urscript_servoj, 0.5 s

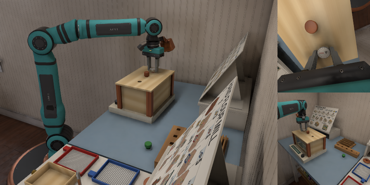R joints -11 -3 92 0 90 -47, 619 108 198, 0 0 -100, -85 53 0, 38. Base. Camera 674 -1053 616, -10 89 -44, 99 11 -2
servoj([-0.1916, -0.0475, 1.6142, -0.0015, 1.5673, -0.8179])
rq_move(167)
set_base([0.000, 0.000, 0.0000])

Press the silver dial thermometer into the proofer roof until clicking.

servoj([-0.1917, -0.0467, 1.6377, -0.0011, 1.5441, -0.8177])
rq_move(189)
